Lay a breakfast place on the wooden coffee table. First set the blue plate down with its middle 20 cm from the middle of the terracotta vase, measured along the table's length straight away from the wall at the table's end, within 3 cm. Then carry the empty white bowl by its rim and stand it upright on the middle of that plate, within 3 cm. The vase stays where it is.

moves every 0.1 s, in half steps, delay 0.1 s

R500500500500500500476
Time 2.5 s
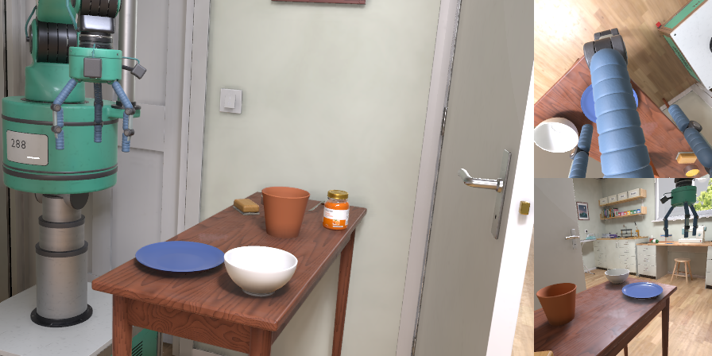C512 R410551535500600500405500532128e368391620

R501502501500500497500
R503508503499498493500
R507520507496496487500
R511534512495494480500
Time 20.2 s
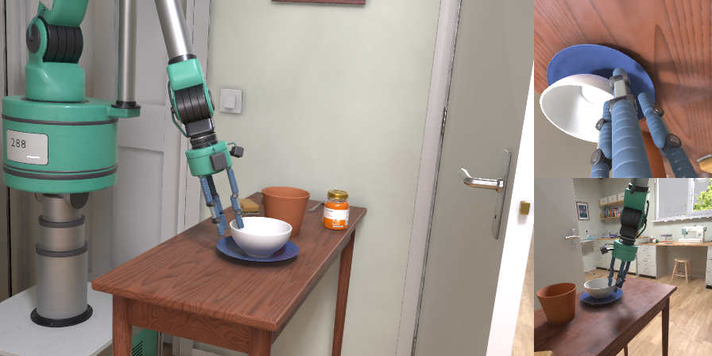C512 R477598576532595499406532506042e406419621

R467420500
R459412500
R457418501
R462432503
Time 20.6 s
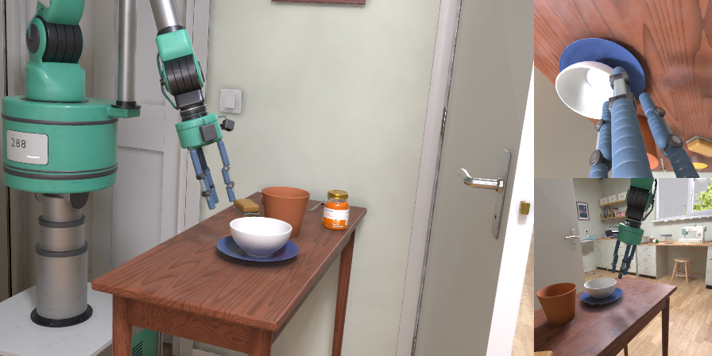C512 R470581576533594498406533506054e398406626

R473454500
R482472501
R492488500
hold
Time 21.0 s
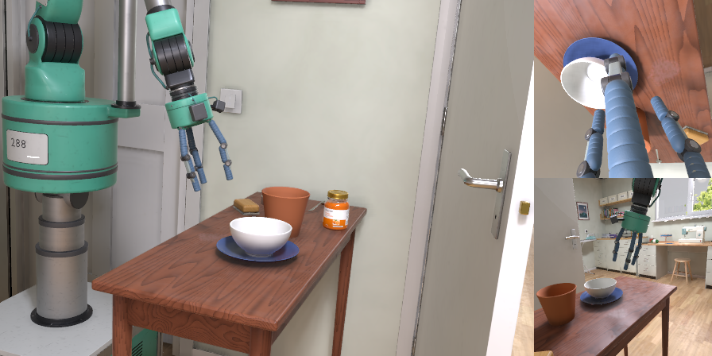C512 R465572576532595499406532506080e390398630

hold
hold
hold
hold
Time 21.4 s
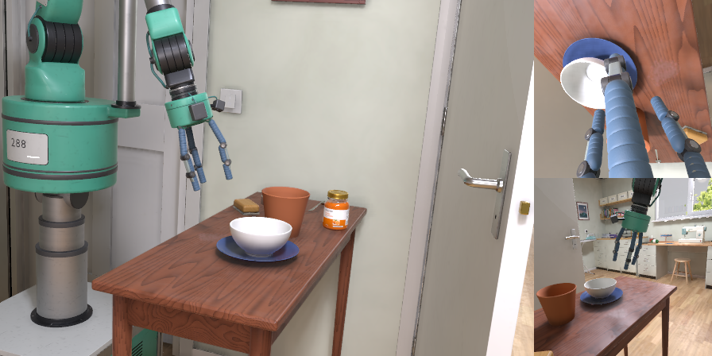C512 R465572576532595499406532506080e390397630

hold
hold
hold
hold
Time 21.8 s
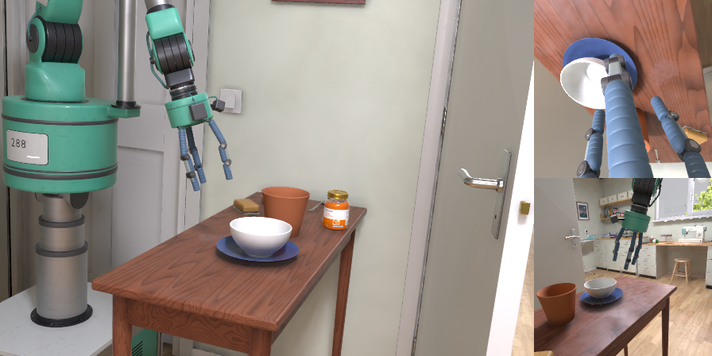C512 R465572576532595499406532506080e390397630

hold
hold
hold
hold
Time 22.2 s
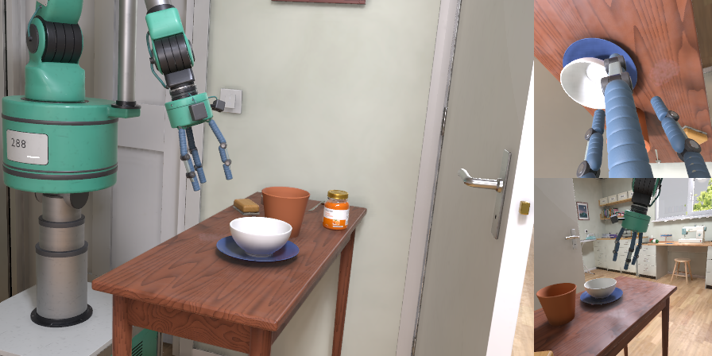C512 R465572576532595499406532506080e390397630

done
